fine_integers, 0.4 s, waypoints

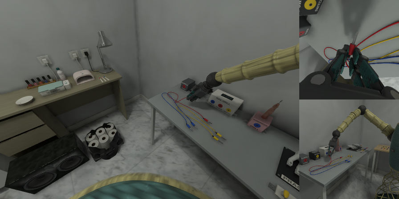R 819 -70 88, 25 37 -89, -96 -1 -27, 12. Base. Camera 130 26 604, 72 24 -65, 32 -95 0
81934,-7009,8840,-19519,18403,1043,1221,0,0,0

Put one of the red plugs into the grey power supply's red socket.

86399,-1308,8241,-20957,12176,-516,0,24,0,2
